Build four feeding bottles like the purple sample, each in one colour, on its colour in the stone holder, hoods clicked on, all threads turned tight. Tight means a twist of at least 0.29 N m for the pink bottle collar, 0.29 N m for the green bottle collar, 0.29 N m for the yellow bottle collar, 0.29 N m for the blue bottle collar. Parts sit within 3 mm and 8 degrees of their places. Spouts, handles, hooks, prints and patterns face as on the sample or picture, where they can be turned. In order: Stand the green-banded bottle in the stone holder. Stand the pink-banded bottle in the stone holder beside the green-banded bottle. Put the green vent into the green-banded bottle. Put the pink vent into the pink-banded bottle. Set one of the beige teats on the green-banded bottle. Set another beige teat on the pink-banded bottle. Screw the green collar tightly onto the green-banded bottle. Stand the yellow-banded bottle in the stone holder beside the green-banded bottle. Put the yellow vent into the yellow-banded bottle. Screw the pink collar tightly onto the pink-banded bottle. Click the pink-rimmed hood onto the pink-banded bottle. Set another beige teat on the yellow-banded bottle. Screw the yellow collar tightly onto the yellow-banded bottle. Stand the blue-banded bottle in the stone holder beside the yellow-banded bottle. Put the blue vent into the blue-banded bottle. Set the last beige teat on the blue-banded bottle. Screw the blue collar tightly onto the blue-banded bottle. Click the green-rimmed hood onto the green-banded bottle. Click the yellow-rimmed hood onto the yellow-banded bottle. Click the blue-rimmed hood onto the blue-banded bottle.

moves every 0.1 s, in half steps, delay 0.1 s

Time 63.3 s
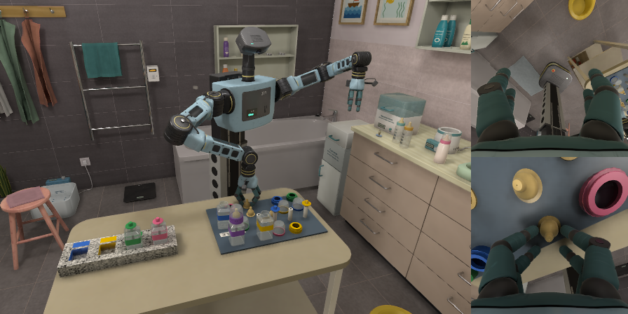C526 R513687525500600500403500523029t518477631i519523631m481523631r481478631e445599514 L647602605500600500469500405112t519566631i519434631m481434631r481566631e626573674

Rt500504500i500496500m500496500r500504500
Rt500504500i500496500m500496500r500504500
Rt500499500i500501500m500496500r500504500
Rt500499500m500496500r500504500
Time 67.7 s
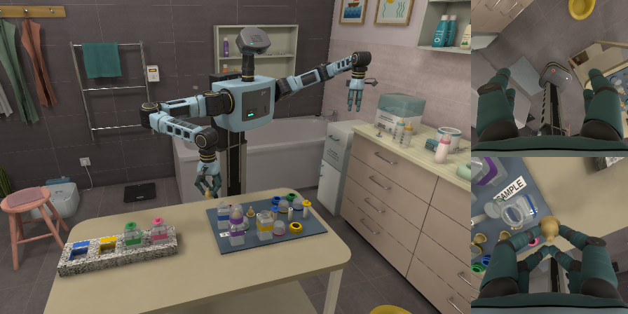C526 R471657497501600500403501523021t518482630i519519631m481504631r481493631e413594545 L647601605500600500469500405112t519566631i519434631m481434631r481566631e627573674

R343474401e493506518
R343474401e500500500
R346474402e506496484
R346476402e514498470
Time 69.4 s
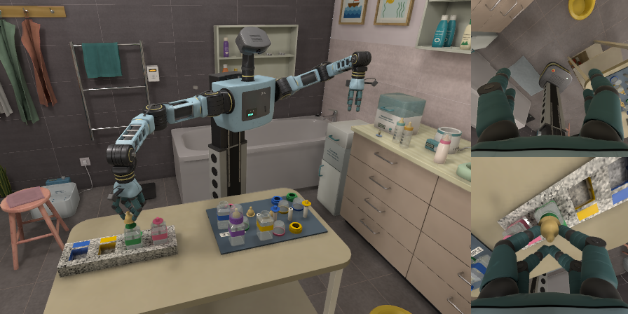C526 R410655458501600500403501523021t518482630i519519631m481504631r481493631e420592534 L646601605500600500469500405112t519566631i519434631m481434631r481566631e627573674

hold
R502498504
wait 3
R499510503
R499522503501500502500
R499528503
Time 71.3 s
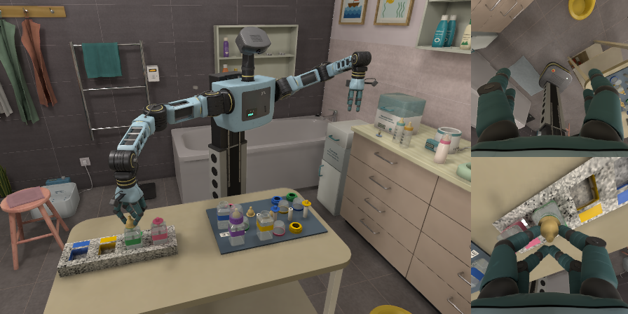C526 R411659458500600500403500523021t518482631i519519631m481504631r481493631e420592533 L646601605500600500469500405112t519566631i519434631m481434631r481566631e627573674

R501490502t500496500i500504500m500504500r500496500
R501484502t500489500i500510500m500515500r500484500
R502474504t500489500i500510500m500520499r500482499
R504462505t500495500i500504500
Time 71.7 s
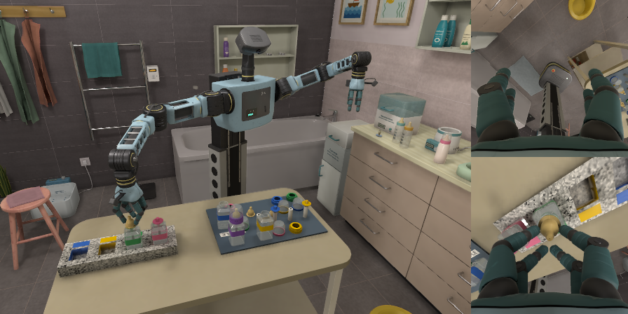C526 R411658458500600500403500523031t518477631i519524631m481510632r481488632e420592533 L646601605500600500469500405112t519566631i519434631m481434631r481566631e627573674

R509448507t500502500i500499500m500509499
R523432514r500497500e489504515
R540422522t500502500
R568426537
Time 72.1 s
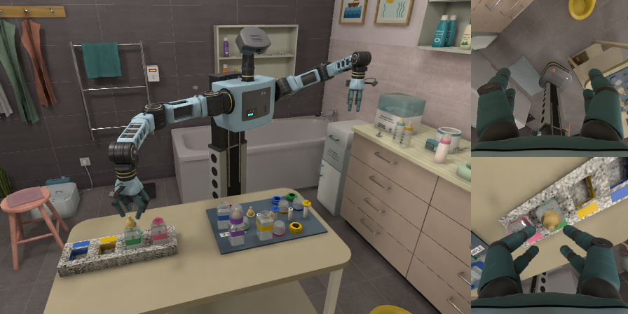C526 R412651459500600500403500523038t518473631i519527631m481526631r481474631e419592535 L646601605500600500469500405112t519566631i519434631m481434631r481566631e627573674

R596440553
R623468565
R639494574e481508536
R648516579e486510528
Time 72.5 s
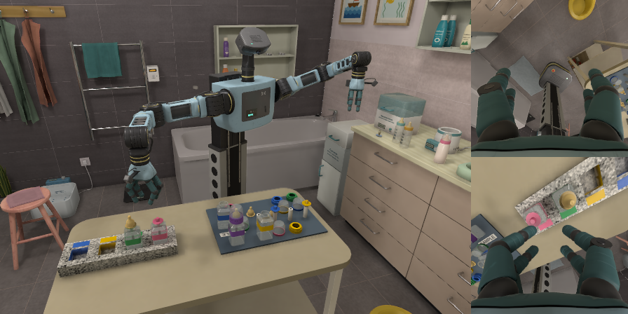C526 R425642465499600499403499523037t518473631i519527631m481526631r481473631e415593541 L646601605500600500469500405112t519566631i519434631m481434631r481566631e627573674

R652528582e492510516
R653536581e499506503
R653536581e506500489
R653538581e510496478
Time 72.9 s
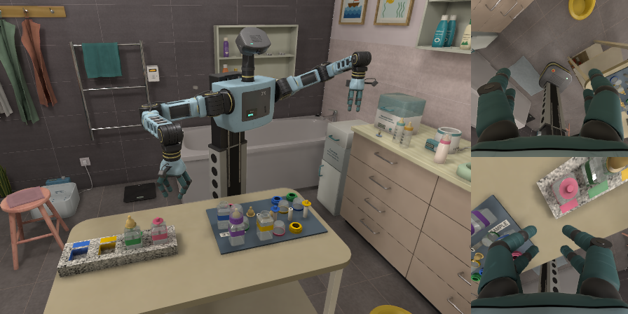C526 R448645476498600499403499523037t518473631i519527631m481526631r481473631e413594544 L647601605500600500469500405112t519566631i519434631m481434631r481566631e627573674

R652538583e518496466
R652538583e529496451
R652538583
R652538582
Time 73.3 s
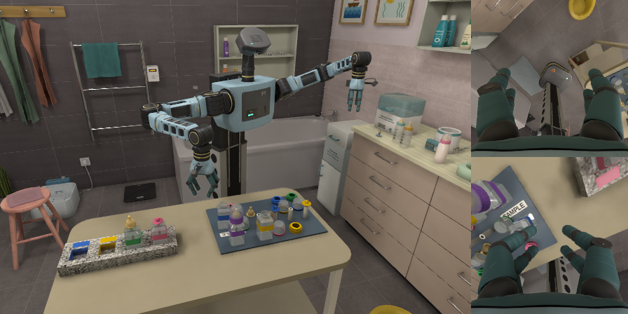C526 R472651488499600499403499523037t518473631i519527631m481526631r481473631e416593540 L647601605500600500469500405112t519566631i519434631m481434631r481566631e627573674

R652540582
R648550579
R641564577
R622582568501500497500
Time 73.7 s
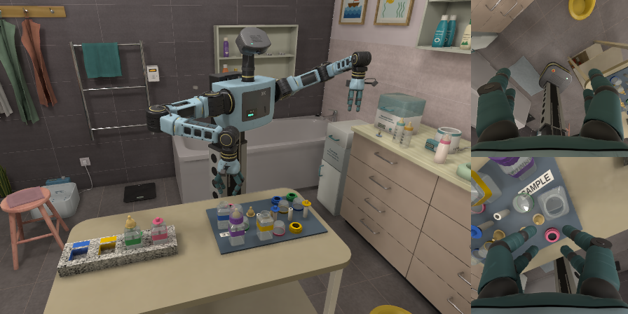C526 R496657500499600499403499523037t518473631i519527631m481526631r481473631e425592527 L647601605500600500469500405112t519566631i519434631m481434631r481566631e627573674

R600596558e598514433
R570598542e579516451
R545594529e566518466
R523576519
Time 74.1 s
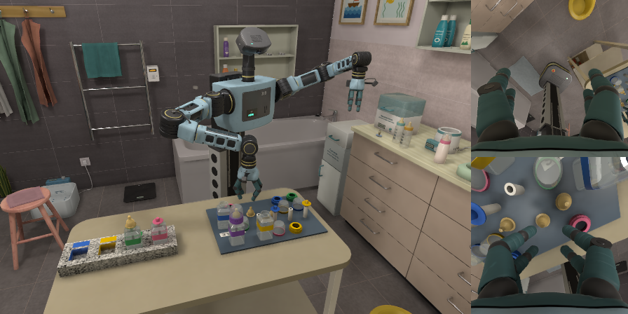C526 R513670509499600500403499523037t518473631i519527631m481526631r481473631e441594515 L647602605500600500469500405112t519566631i519434631m481434631r481566631e626573674

R511556511
R502534506
hold
hold
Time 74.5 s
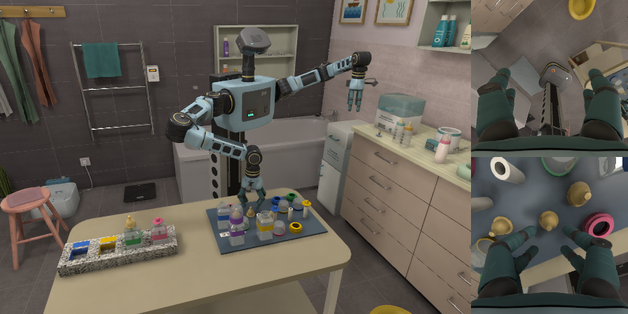C526 R517681511499600500403499523037t518473631i519527631m481526631r481473631e446596513 L647601605500600500469500405112t519566631i519434631m481434631r481566631e626573674

hold
hold
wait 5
R499506498
R499516498
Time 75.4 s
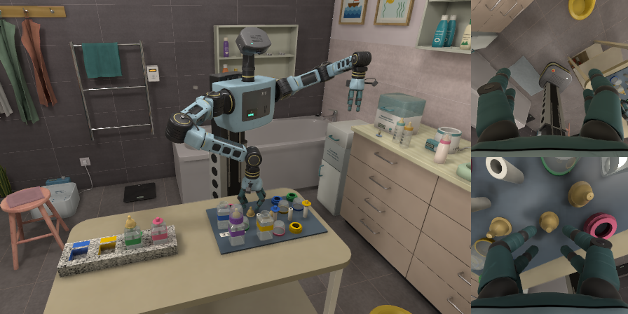C526 R517681511500600500403500523037t518473631i519527631m481526631r481473631e446596513 L647602605500600500469500405112t519566631i519434631m481434631r481566631e626573674

R499524498
R497528499
R498526501
R498520501
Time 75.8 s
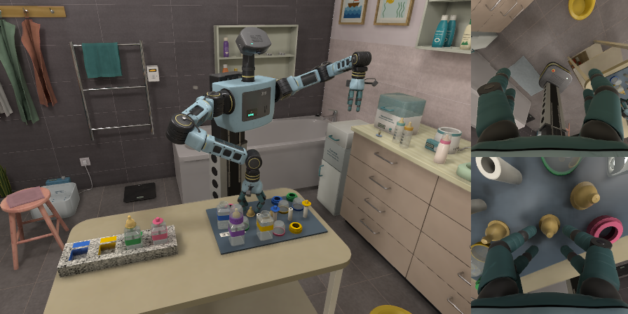C526 R517685510500600500403500523037t518473631i519527631m481526631r481473631e447597512 L647602605500600500469500405112t519566631i519434631m481434631r481566631e626573674

hold
hold
hold
hold
Rt500505500i500495500m500495500r500505500
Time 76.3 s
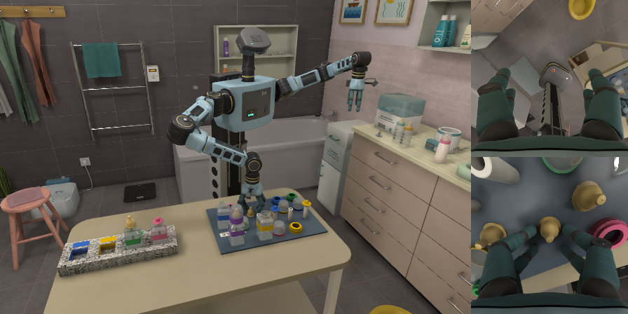C526 R517687510500600500403500523037t518473631i519527631m481526631r481473631e448598512 L647601605500600500469500405112t519566631i519434631m481434631r481566631e626573674

hold
Rt500505500i500495500r500505500
Rt500505500i500495500m500495500r500505500
Rt500505500i500495500m500495500r500505500
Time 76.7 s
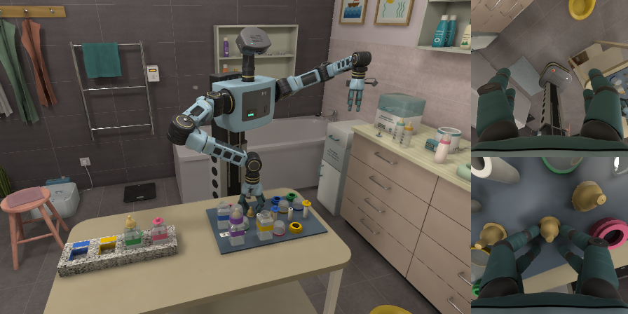C526 R517687510500600500403500523027t518479631i519522631m481522631r481478631e448598512 L647602605500600500469500405112t519566631i519434631m481434631r481566631e626573674

Rt500505500i500495500r500505500
Rt500499500i500499500m500495500r500505500
Rt500499500m500496500r500505500
Rm500496500r500505500
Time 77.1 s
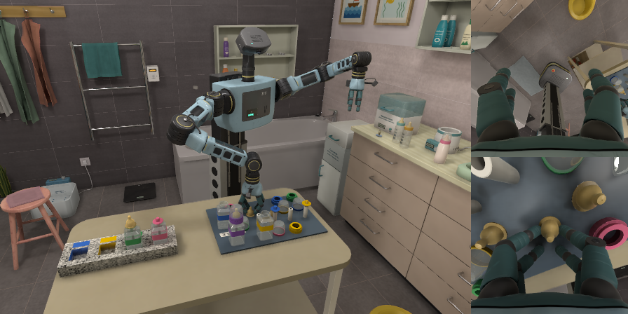C526 R517687510500600500403500523024t518481631i519520632m481516631r481484631e448598512 L647601605500600500469500405112t519566631i519434631m481434631r481566631e626573674

Rm500496500r500505500
Rm500496500r500505500
Rm500496500r500505500
Rm500496500r500505500
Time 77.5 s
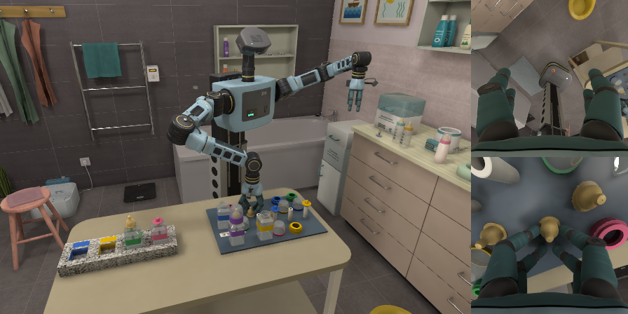C526 R517687510500600500403500523024t518480631i519520632m481512631r481490631e448598512 L647601605500600500469500405112t519566631i519434631m481434631r481566631e626573674

Rm500496500r500505500
Rm500495500r500504500
Rm500495500
Rt500503499i500495498m500497498r500504498
Rt500506498i500490497m500493496r500509496
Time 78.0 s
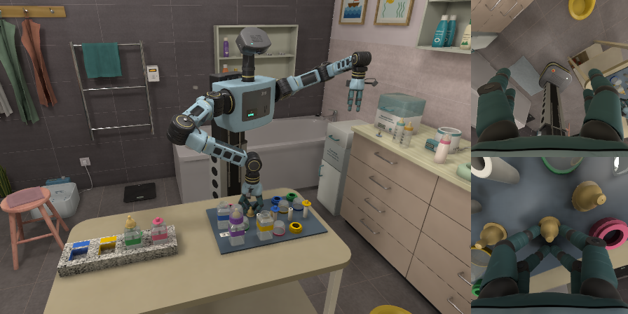C526 R517687510500600500403500523024t518480631i519520632m481507631r481494632e448598512 L647602605500600500469500405112t519566631i519434631m481434631r481566631e626573674

Rt500509497i500485495m500489494r500513493
Rt500509497r500513493
hold
R498492501
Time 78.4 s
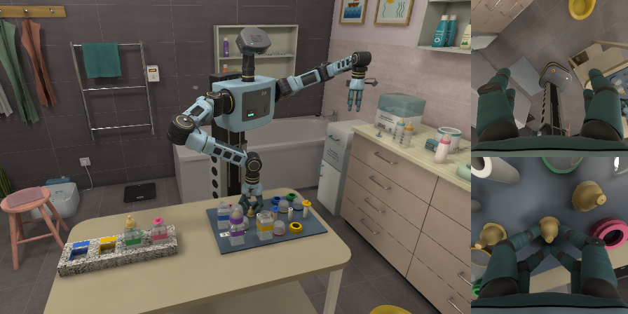C526 R517687510500600500403500523020t518482631i519518631m481507630r481496631e448598512 L647601605500600500469500405112t519566631i519434631m481434631r481566631e626573674

R498482501
R496464502
R494446500
R488424497
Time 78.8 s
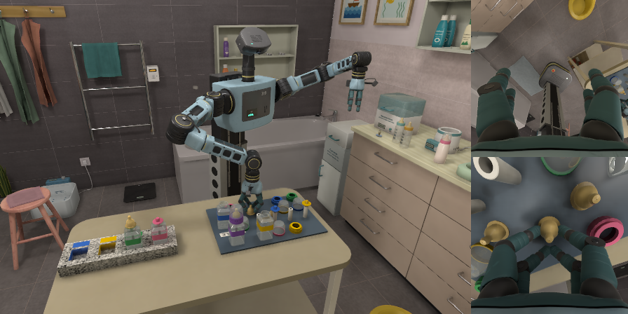C526 R516684510500600500403500523020t518482631i519518631m481507630r481496631e447598512 L647602605500600500469500405112t519566631i519434631m481434631r481566631e626573674

R478404490
R458386478
R435378464
R407392450
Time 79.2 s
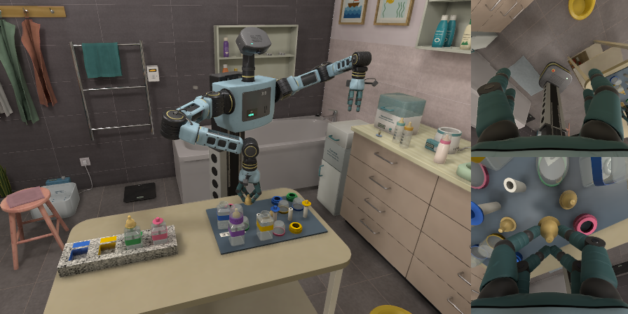C526 R513669508500600500403500523020t518482631i519518631m481507630r481496630e441594515 L647602605500600500469500405112t519566631i519434631m481434631r481566631e626573674

R385414438
R366444428
R357466423
R351482419e439508576
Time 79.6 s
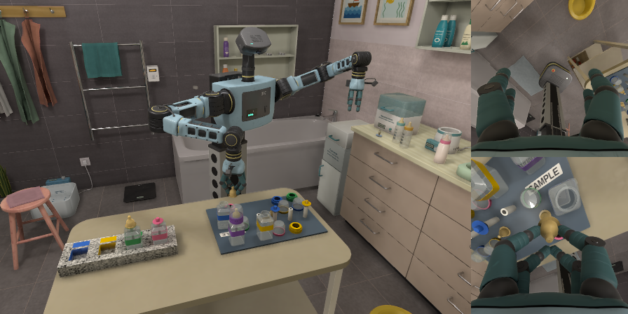C526 R495656498500600500403500523020t518482631i519518631m481507630r481496630e426592526 L647601606500600500469500405112t519566631i519434631m481434631r481566631e626573674

R348488418e450512567
R348492418
R349494420
R349494420
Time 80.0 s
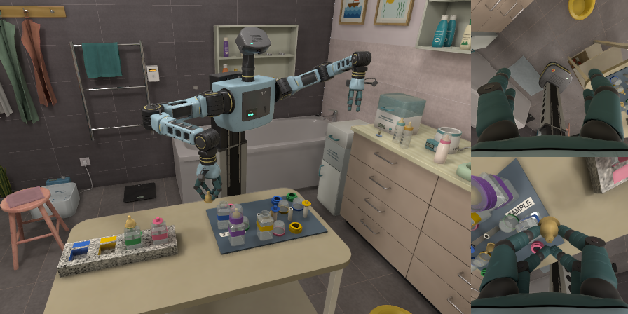C526 R472654486501600500403501523020t518482631i519518631m481507630r481496630e417593537 L647601605500600500469500405112t519566631i519434631m481434631r481566631e627573674

R349494420
R357494423e498506505
R366496428498500501500
R383500439
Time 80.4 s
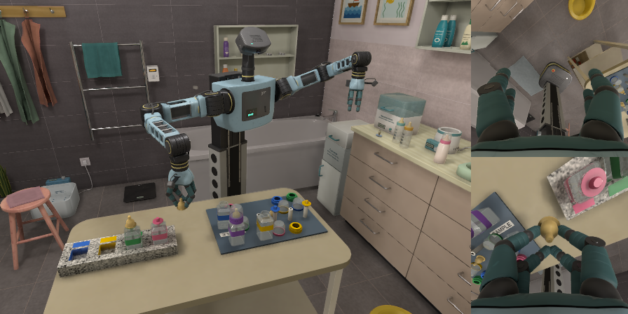C526 R449653473501600501403500523020t518482631i519518631m481507630r481496630e415593541 L647601605500600500469500405112t519566631i519434631m481434631r481566631e627573674

R403504450
R428506463
R451508475
R470508486
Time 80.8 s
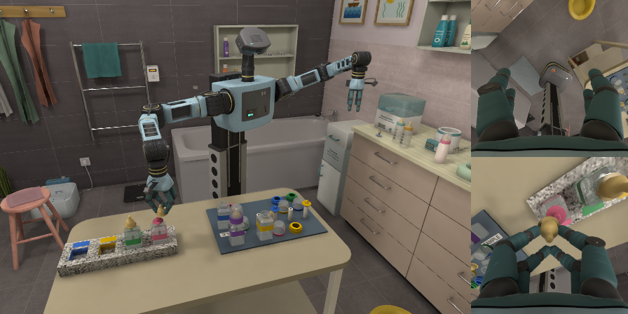C526 R435654465501600501403501523020t518482631i519518631m481507630r481496630e416594540 L646601605500600500469500405112t519566631i519434631m481434631r481566631e627573674

hold
hold
hold
hold
R501510502
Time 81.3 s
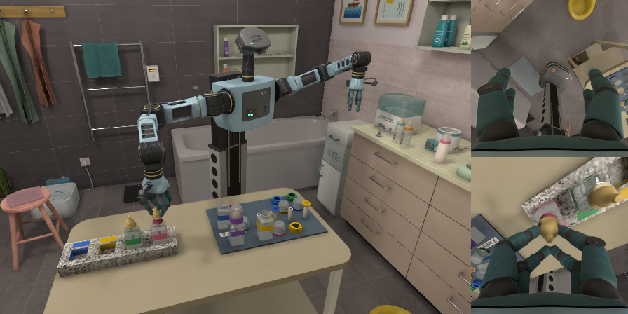C526 R432655464500600500403500523020t518482631i519518631m481507630r481496630e416593539 L646601605500600500469500405112t519566631i519434631m481434631r481566631e627573674

R501522502499500503500
R501528502
R499526503
hold
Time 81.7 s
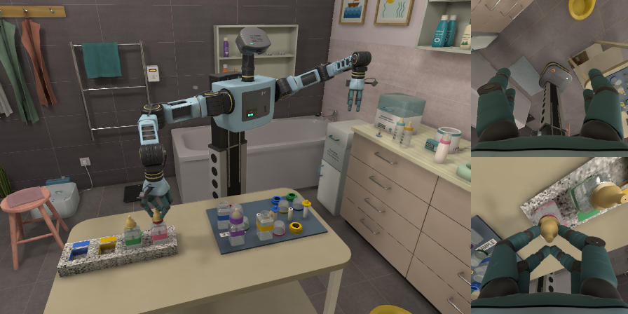C526 R432657464499600500403499523020t518482631i519518631m481507630r481496630e417593538 L647601605500600500469500405112t519566631i519434631m481434631r481566631e627573674

hold
hold
hold
R501500502
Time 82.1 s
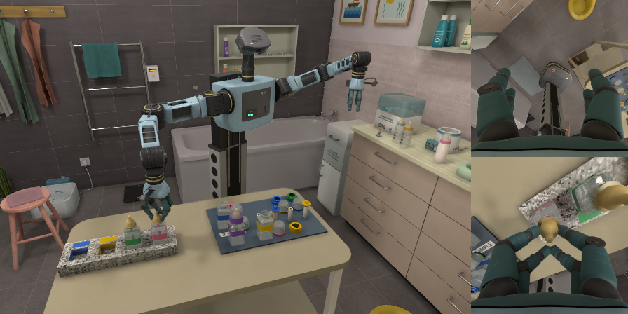C526 R432659464499600500403499523020t518482631i519518631m481507630r481496630e417593538 L647601605500600500469500405112t519566631i519434631m481434631r481566631e627573674

hold
Rt500504499i500493498m500494497r500506497
R501498502t500499500i500500501m500501500r500501500
R499496503t500498500i500502500m500502500r500498500
R499492503t500496500i500504500m500504500r500496500
R499486503t500490500i500510499m500515500r500484500
R499478503t500484500i500516499m500522500r500475500
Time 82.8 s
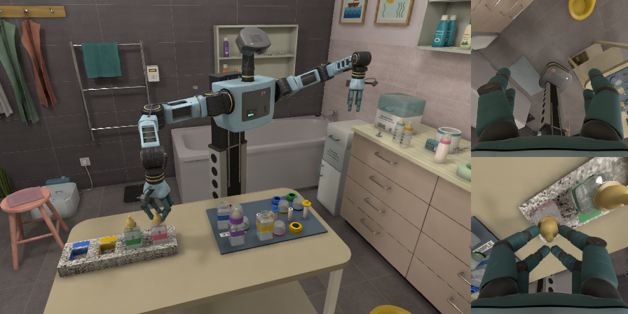C526 R432659464499600500403499523027t518478631i519521631m481510631r481492631e417593538 L647601605500600500469500405112t519566631i519434631m481434631r481566631e627573674

R502466504t500490500i500510500m500519500r500478500
R504452505t500497500m500512500
R515440511500498500500
R535428522502494499500r500497500
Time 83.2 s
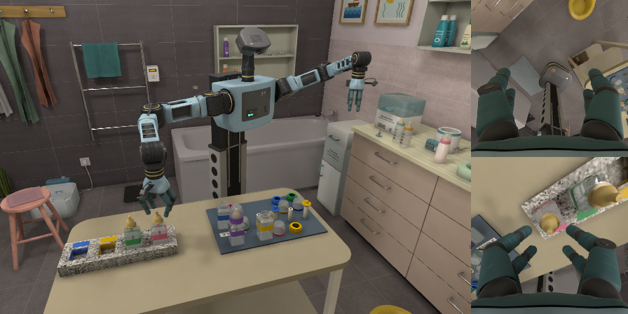C526 R433654464499600499403499523050t518467631i519532631m481530631r481470631e416593539 L646601605500600500469500405112t519566631i519434631m481434631r481566631e627573674

R566434537502490499500e496508510
R597452555500486500500m500501500
R625478569500484500500
R640506580500482500500
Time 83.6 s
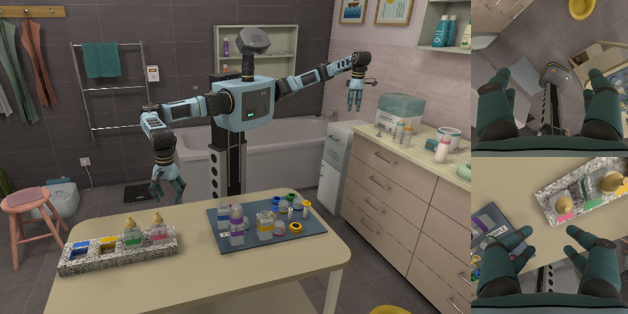C526 R443644469499600499402499518049t518468631i519533631m481532631r481468631e415594541 L646601605500600500469500405112t519566631i519434631m481434631r481566631e627573674

R651524586502480499500
R655536591501478497500
R657540590503478497500
R658542592503478497500
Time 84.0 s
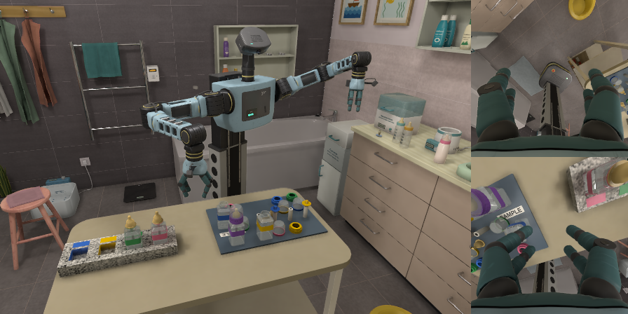C526 R466648482498600499400498507049t518468631i519533631m481532631r481468631e416593540 L647601605500600500469500405112t519566631i519434631m481434631r481566631e627573674

R658544592503478497500
R658544592501478497500
R658544592501478497500
R658544592501478497500
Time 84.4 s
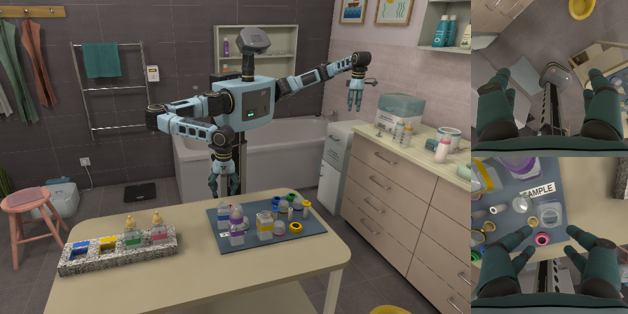C526 R491654495499600499400499495049t518468631i519533631m481532631r481468631e422592531 L647601605500600500469500405112t519566631i519434631m481434631r481566631e627573674

R657544590501478497500e619500407
R658544592501478497500e636498410
R657544590501478497500
R655544591501478497500
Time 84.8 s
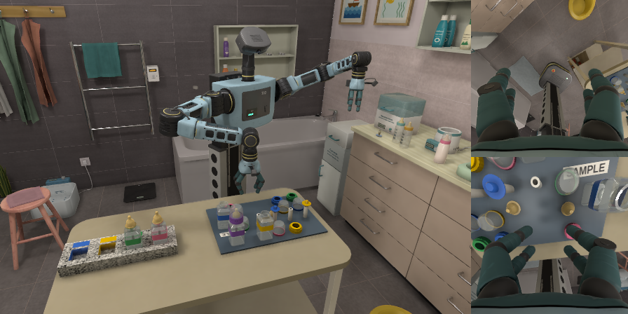C526 R516661509499600499401499483049t518468631i519533631m481532631r481468631e439592516 L647601605500600500469500405112t519566631i519434631m481434631r481566631e627573674

R655542591501478497500
R655544591501478497500
R652546588501480497500e677526488
R643550583501480497500e667530506
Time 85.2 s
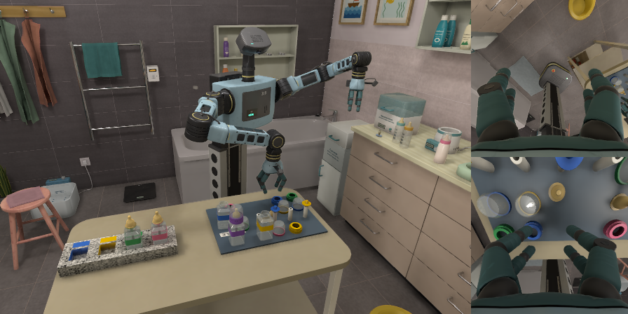C526 R541668522499600499404498472049t518468631i519533631m481532631r481468631e465594507 L647602605500600500469500405112t519566631i519434631m481434631r481566631e626573674

R624552574501484497500e647530519
R600556562501486497500
R571554546501490497500
R543548530
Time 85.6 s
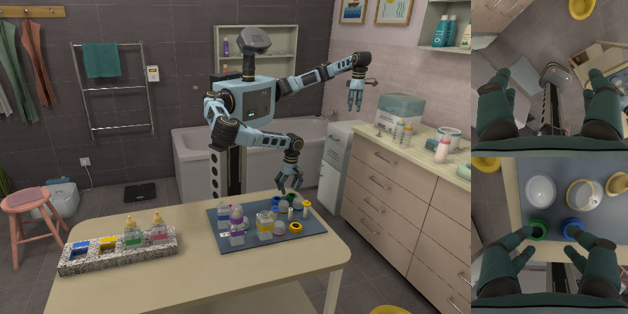C526 R560676533498600500407498463049t518468631i519533631m481532631r481468631e489598508 L647602606500600500469500405112t519566631i519434631m481434631r481566631e626573675

R523536514
R509522507498498496500
hold
hold
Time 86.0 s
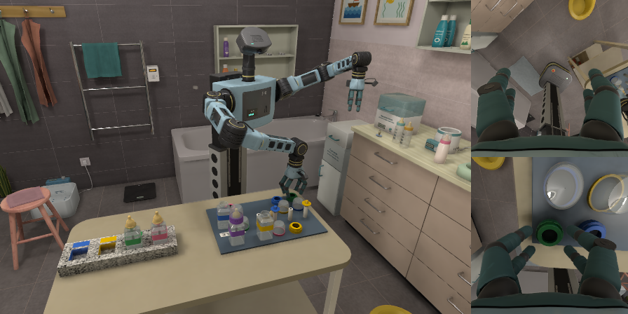C526 R565682535499600500408499461049t518468631i519533631m481532631r481468631e496602511 L647602606500600500469500405112t519566631i519434631m481434631r481566631e626573675

hold
R498500501500500500500
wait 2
R496506500
R495514498502500499500
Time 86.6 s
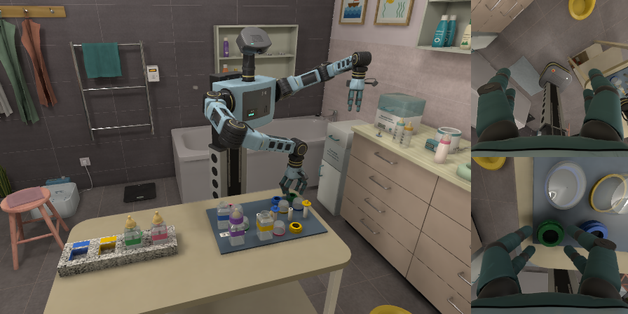C526 R565682535500600500408499461049t518468631i519533631m481532631r481468631e497602511 L647602606500600500469500405112t519566631i519434631m481434631r481566631e626573675

R495524498
R495530498
R496528500
R496522500
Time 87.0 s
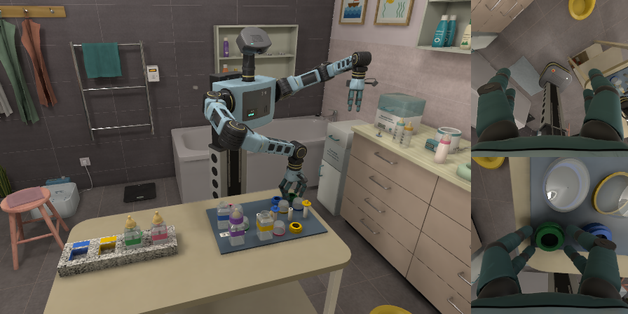C526 R564686535500600500408500461049t518468631i519533631m481532631r481468631e497604511 L647602606500600500469500405112t519566631i519434631m481434631r481566631e626573675

hold
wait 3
R498500501
Rt500505500i500495500m500495500r500505500
hold
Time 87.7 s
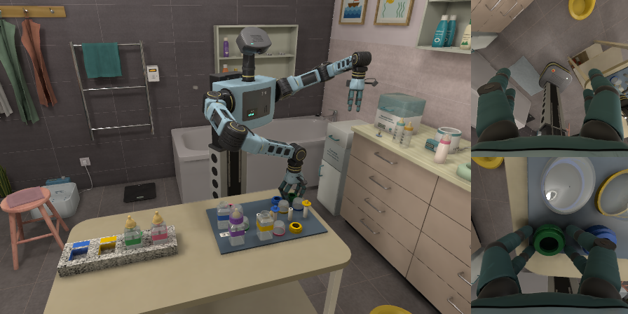C526 R564688535500600500408500461049t518468631i519532631m481532631r481468631e497605512 L647602606500600500469500405112t519566631i519434631m481434631r481566631e626573675

Rt500505500m500495500r500505500
Rt500505500i500495500m500495500r500505500
Rt500505500i500495500m500495500r500505500
Rt500505500i500494500m500495500r500505500
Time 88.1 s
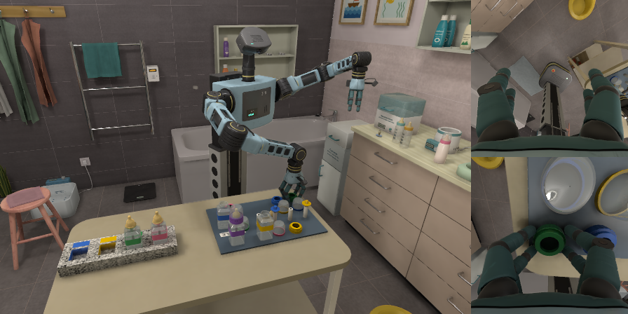C526 R564688535500600500408500461040t518473631i519530631m481527631r481472631e497605512 L647602606500600500469500405112t519566631i519434631m481434631r481566631e626573675

Rt500499500i500494500m500501500r500505500
Ri500494500r500501500
Rt500503499i500496499m500495499r500503499
Rt500507499i500491498m500489498r500509498
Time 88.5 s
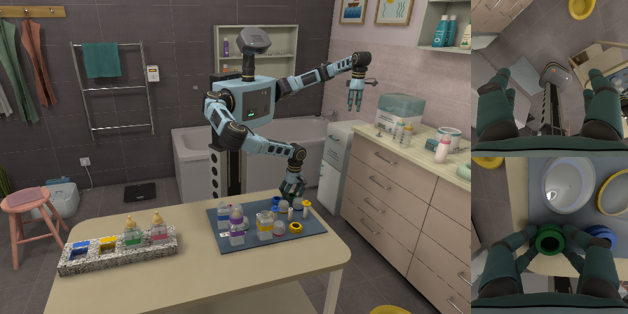C526 R564688535500600500408500461037t518474631i519527632m481527631r481475632e497605512 L647602606500600500469500405112t519566631i519434631m481434631r481566631e626573675

Rt500510498i500486496m500485496r500514496
Rt500509498i500485496m500485496r500515496
R498496501r500514496
R497488499i500486496
